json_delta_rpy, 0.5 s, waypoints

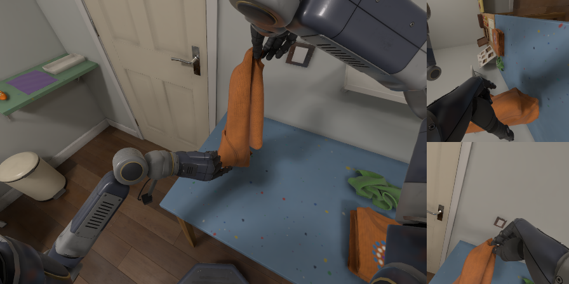R 516 -79 1287, 42 4 -91, 79 -51 34, 0, tips 13 41 125, 23 52 126, 3 47 125, -12 47 122, -28 49 109. L 424 18 997, 76 -37 -53, 43 90 -1, 71, tips 15 12 123, 16 -105 124, 6 -43 74, -10 -40 66, -22 -39 60. Base. Camera 111 3 1459, 64 2 -77, 4 -100 0

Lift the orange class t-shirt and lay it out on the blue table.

{"right": {"position": {"x": -0.2, "y": 0.2, "z": 0.2}, "thumb": {"thumb_x": 7.5, "thumb_y": 37.8, "thumb_z": -20.7}, "index": {"index_x": -4.4, "index_y": -22.6, "index_z": -10.4}, "middle": {"middle_x": 2.3, "middle_y": -9.7, "middle_z": -5.5}, "ring": {"ring_x": 0.0, "ring_y": 0.4, "ring_z": 0.0}, "little": {"little_x": 0.1, "little_y": 0.7, "little_z": 0.0}}, "left": {"position": {"x": 7.0, "y": -4.1, "z": -6.4}, "rotation": {"roll": -0.2, "pitch": 0.0, "yaw": 0.0}, "grip": 0.64, "thumb": {"thumb_x": 0.0, "thumb_y": -7.0, "thumb_z": 2.0}, "index": {"index_x": -1.0, "index_y": 7.0, "index_z": 2.0}, "middle": {"middle_x": 0.6, "middle_y": -0.2, "middle_z": 0.1}, "ring": {"ring_x": -0.1, "ring_y": -0.4, "ring_z": 0.7}, "little": {"little_x": 0.3, "little_y": -0.1, "little_z": 0.0}}}
